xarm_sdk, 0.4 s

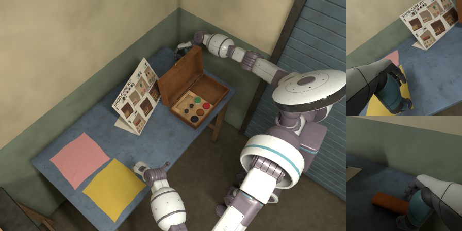R 882 -484 40, -5 35 -93, 100 -1 -6, 59, tips 21 18 153, 30 98 155, 6 98 154. L 540 413 102, 1 0 -100, -100 4 -1, 50, tips 21 -23 153, 30 -93 155, 5 -93 155. Base. Camera 105 748 1608, 30 -43 -85, -83 -56 0
right.set_servo_cartesian([881.9, -484.2, 40.3, -176.3, -20.6, 88.0])
right.set_gripper_position(423)
right.move_thumb(21.1, 18.3, 153.2)
right.move_index(29.6, 97.8, 154.7)
right.move_middle(5.9, 98.1, 154.3)
left.set_servo_cartesian([540.3, 412.7, 102.2, -179.7, -0.2, -92.0])
left.set_gripper_position(355)
left.move_thumb(21.5, -23.2, 153.2)
left.move_index(29.7, -93.3, 154.6)
left.move_middle(5.3, -93.3, 154.7)
base.move(0.0, 0.0, 0.0)

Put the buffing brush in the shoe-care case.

right.set_servo_cartesian([881.1, -484.6, 38.0, -176.5, -20.7, 88.1])
right.set_gripper_position(395)
right.move_thumb(21.1, 22.3, 153.2)
right.move_index(29.6, 93.8, 154.7)
right.move_middle(5.9, 95.1, 154.3)
left.set_servo_cartesian([540.1, 412.9, 102.1, -179.7, -0.2, -92.0])
left.set_gripper_position(356)
left.move_thumb(21.5, -22.9, 153.2)
left.move_index(29.7, -93.4, 154.6)
left.move_middle(5.4, -93.3, 154.7)
base.move(0.1, -0.1, 0.0)
